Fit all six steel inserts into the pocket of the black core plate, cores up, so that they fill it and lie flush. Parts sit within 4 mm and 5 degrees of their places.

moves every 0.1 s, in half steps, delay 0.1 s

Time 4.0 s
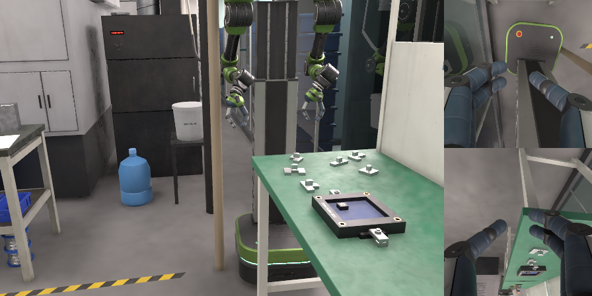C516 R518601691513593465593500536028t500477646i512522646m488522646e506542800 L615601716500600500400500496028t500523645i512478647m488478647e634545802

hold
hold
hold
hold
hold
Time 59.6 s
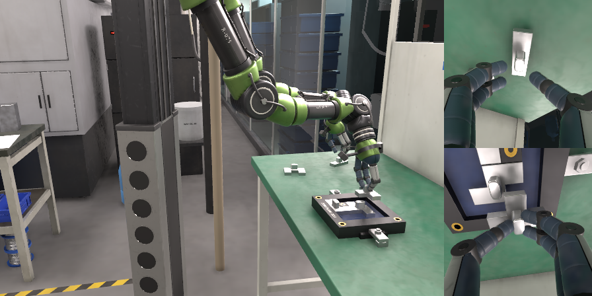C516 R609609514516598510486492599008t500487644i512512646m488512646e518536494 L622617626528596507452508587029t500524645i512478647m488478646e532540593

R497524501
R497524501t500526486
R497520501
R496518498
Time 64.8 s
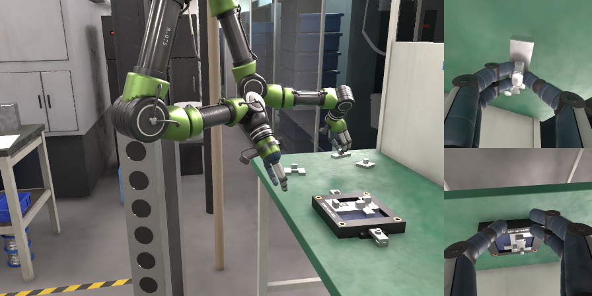C516 R540600501535593513481493598029t500477645i512523647m488522646e452539454 L617609605528596504459508591008t500513644i512488646m488488646e523543587

L460474345498518499500
L460480345497518501500
L459484343497518501500
L459488343497518501500
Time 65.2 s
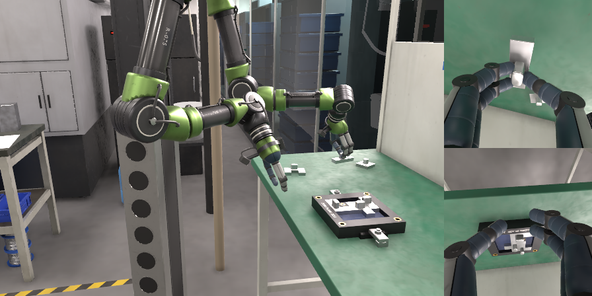C516 R540600501535593513481493598029t500477645i512523647m488522646e452539454 L611606580529596501468508594008t500513644i512488646m488488646e517544583

L459492343497518501500
L459496343497516501500
L459500343496516500500
L459504343496518500500
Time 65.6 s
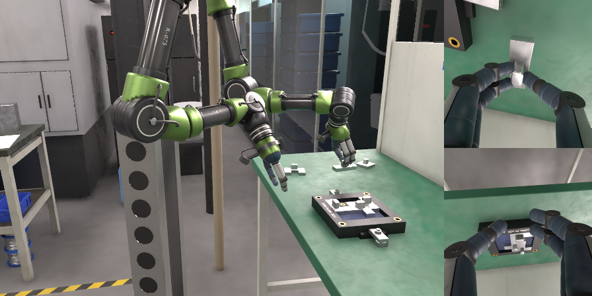C516 R540600501535593513481493598029t500477645i512523647m488522646e452539454 L604605555528596498477509597008t500513644i512488646m488488646e516544578

L460508345496518500500
L462508352497516501500
L464510367497514501500
L472510394497512501500t500474486m500523488
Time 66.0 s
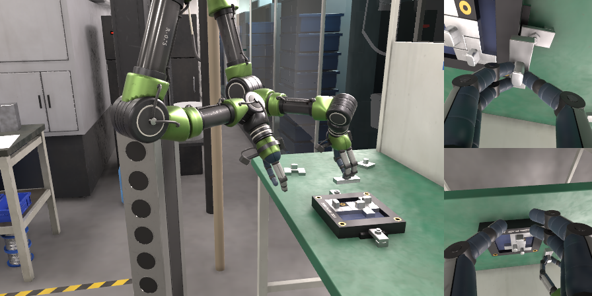C516 R540600501535593513481493598029t500477645i512523647m488522646e452539454 L598607531528596494486510598008t500513644i512488646m488488646e518542571

L479510423497510501500
L486506457
hold
hold
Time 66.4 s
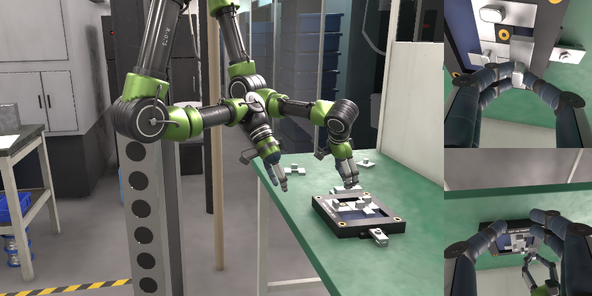C516 R540600500535593513481493598029t500477645i512523647m488522646e452539454 L595609520527596492490511599008t500513644i512488646m488488646e520541566

L497498501
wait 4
L498498504
hold
hold
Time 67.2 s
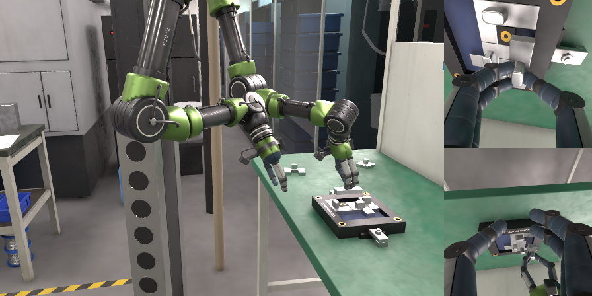C516 R540600501535593513481493598029t500477645i512523647m488522646e452539454 L595609520527596492490511599008t500513644i512488646m488488646e520541566

L498508504
L499516502
L499524502
L499524502
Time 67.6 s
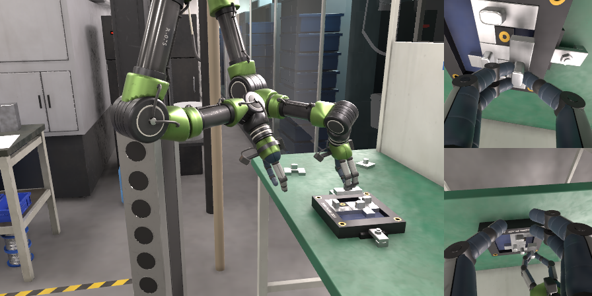C516 R540600501535593513481493598029t500477645i512523647m488522646e452539454 L595611521527596492490511599008t500513644i512488646m488488646e520541566

L499522502
L499518502
L499516502
L499514502
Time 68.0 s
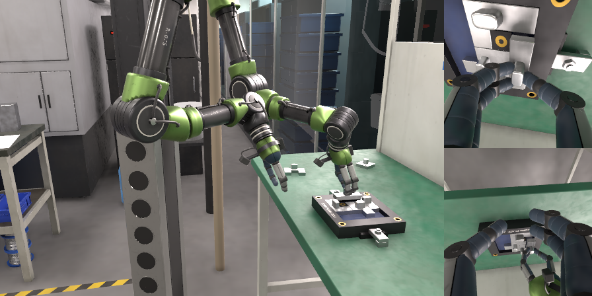C516 R540600501535593513481493598029t500477645i512523647m488522646e452539454 L596615521527596492490511599008t500513644i512488646m488488646e521541565

L499514502
L497516501
L497514503
L497512503
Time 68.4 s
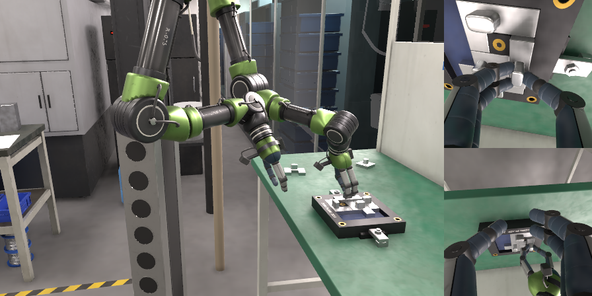C516 R540600500535593513481493598029t500477645i512523647m488522646e452539454 L596618521527596492490511599008t500513644i512488646m488488646e522541565

hold
hold
hold
L499500502t500480491i500520491m500518492
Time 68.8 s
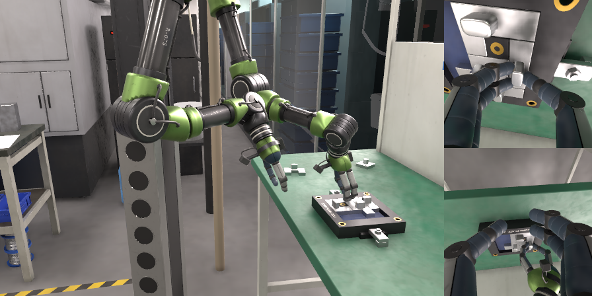C516 R539600500535593513481493598029t500477645i512523647m488522646e452539454 L596619521527596492490511599008t500513644i512487646m488488646e522540565

Lt500493497i500507497m500507497
Lt500501500i500499500m500499500
Lt500502500i500498500m500498500
Lt500503500i500497500m500497500
Lt500504500i500496500m500496500
Lt500508501i500492500m500493500
